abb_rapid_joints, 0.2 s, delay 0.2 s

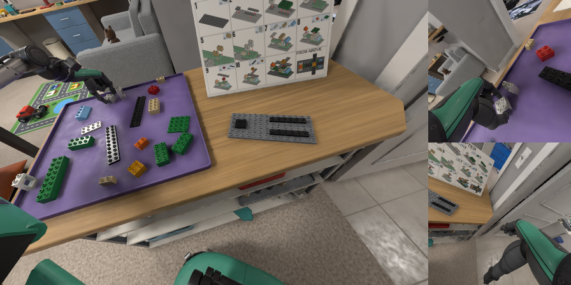R joints 92 86 -16 131 -80 106 -136, 390 -303 278, 0 0 -100, 100 -1 0, 96, tips 15 -12 123, 21 106 124, 4 106 125, -13 107 122, -28 104 102. L joints 84 88 -64 71 97 -52 -12, 556 641 25, 0 0 -100, -99 -15 0, 21, tips 15 -22 124, 16 -73 125, 6 -44 74, -10 -40 66, -22 -39 60. Torso joints 88. Base. Camera 233 33 348, 53 30 -79, 34 -93 -13
T_ROB_R: MoveAbsJ [91.8,86.1,-15.6,130.5,-80.4,106.4,-135.9], vmax, fine, tool0;
T_ROB_R: g_MoveTo 96.0;
T_ROB_R: Set_thumb [15.0,-12.0,123.1];
T_ROB_R: Set_index [21.1,105.7,124.2];
T_ROB_R: Set_middle [4.0,106.3,125.3];
T_ROB_R: Set_ring [-12.5,106.7,121.6];
T_ROB_R: Set_little [-28.2,104.4,102.2];
T_ROB_L: MoveAbsJ [83.7,88.4,-63.8,70.7,96.9,-52.5,-11.8], vmax, fine, tool0;
T_ROB_L: g_MoveTo 20.7;
T_ROB_L: Set_thumb [15.5,-22.4,124.4];
T_ROB_L: Set_index [15.6,-72.6,125.4];
T_ROB_L: Set_middle [6.3,-43.5,74.0];
T_ROB_L: Set_ring [-9.9,-40.2,66.3];
T_ROB_L: Set_little [-21.6,-39.1,59.9];
Set_torso [88.1];
Set_base [0.0,0.0,0.0];

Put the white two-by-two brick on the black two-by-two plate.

T_ROB_L: g_MoveTo 1.2;
T_ROB_L: Set_thumb [15.8,-30.8,123.5];
T_ROB_L: Set_index [15.8,-62.6,124.6];
T_ROB_L: Set_middle [5.7,-43.5,74.3];
T_ROB_L: Set_ring [-10.0,-39.5,66.4];
T_ROB_L: Set_little [-21.4,-39.1,60.0];
